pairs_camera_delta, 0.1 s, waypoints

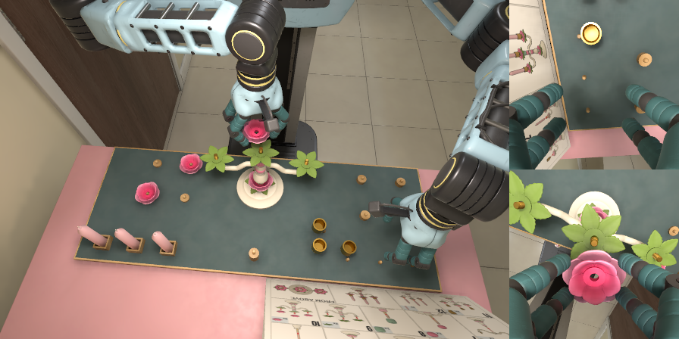R 4 -79 595, 1 48 88, -95 26 -14, 41, tips 19 -28 131, 19 29 131, -19 28 131, -19 -28 131. L 268 127 566, 1 48 88, 17 -86 47, 56, tips 19 36 131, 19 -36 131, -19 -36 131, -19 36 131. Base. Camera 696, -1 -48 -87

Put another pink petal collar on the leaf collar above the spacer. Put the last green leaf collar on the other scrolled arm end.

R: position x=+7 y=+21 z=-10 rotation rx=-0.2 ry=+0.0 rz=+0.0 grip=-15 thumb thumb_x=+0 thumb_y=+3 thumb_z=-1 index index_x=+0 index_y=-6 index_z=-1 middle middle_x=+0 middle_y=-5 middle_z=-1 ring ring_x=+0 ring_y=+5 ring_z=-1 | L: position x=+1 y=+1 z=+0 rotation rx=+0.0 ry=+0.2 rz=+0.4 grip=+1 thumb thumb_x=+0 thumb_y=+1 thumb_z=+0 index index_x=+0 index_y=-1 index_z=+0 middle middle_x=+0 middle_y=-1 middle_z=+0 ring ring_x=+0 ring_y=+1 ring_z=+0 | base forward=+1 left=+0 turn_left=+0.0
